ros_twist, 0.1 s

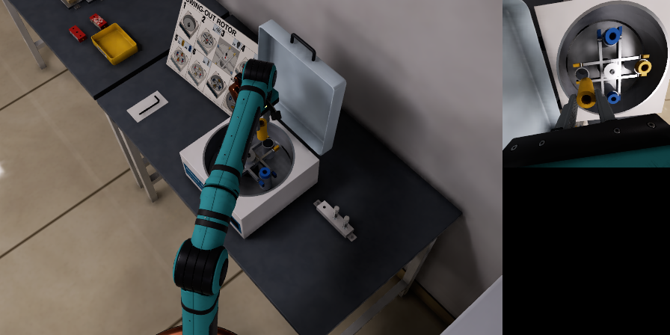R 334 717 245, -1 0 -100, -77 -64 0, 32. Base. Camera 286 -316 1709, 0 51 -86, 99 -9 -5

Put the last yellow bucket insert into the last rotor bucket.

twist: {linear: {x: 0.016, y: -0.005, z: -0.007}, angular: {x: 0.00, y: 0.00, z: 0.00}}
gripper: {position: 0.001}
cmd_vel: {linear: {x: 0.000, y: 0.000}, angular: {z: 0.00}}
